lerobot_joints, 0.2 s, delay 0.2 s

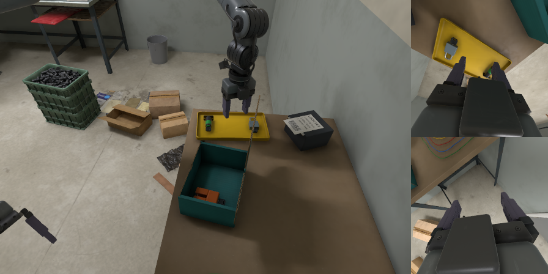R joints 12 59 -90 121 52 -47 46, 327 -234 117, 71 3 -71, 1 -100 -3, 94. L joints 64 60 -93 84 -63 -10 76, 447 423 123, 0 0 -100, -59 -81 0, 61. Torso joints 605. Base. Camera 729 -185 651, -39 59 -70, 83 56 1
{"right_j1.pos": 11.7, "right_j2.pos": 58.6, "right_j3.pos": -89.5, "right_j4.pos": 121.0, "right_j5.pos": 52.2, "right_j6.pos": -46.7, "right_j7.pos": 46.0, "right_grip.pos": 100, "left_j1.pos": 64.2, "left_j2.pos": 59.9, "left_j3.pos": -93.3, "left_j4.pos": 84.4, "left_j5.pos": -63.0, "left_j6.pos": -10.0, "left_j7.pos": 76.3, "left_grip.pos": 65, "t1.pos": 605.2, "forward.pos": 0.0, "left.pos": 0.0, "turn_left.pos": 0.0}

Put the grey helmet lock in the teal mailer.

{"right_j1.pos": 11.6, "right_j2.pos": 58.5, "right_j3.pos": -89.5, "right_j4.pos": 120.8, "right_j5.pos": 52.2, "right_j6.pos": -46.6, "right_j7.pos": 46.0, "right_grip.pos": 100, "left_j1.pos": 65.3, "left_j2.pos": 54.5, "left_j3.pos": -99.6, "left_j4.pos": 63.5, "left_j5.pos": -56.9, "left_j6.pos": 0.0, "left_j7.pos": 48.0, "left_grip.pos": 65, "t1.pos": 605.9, "forward.pos": 0.0, "left.pos": 0.1, "turn_left.pos": 0.0}
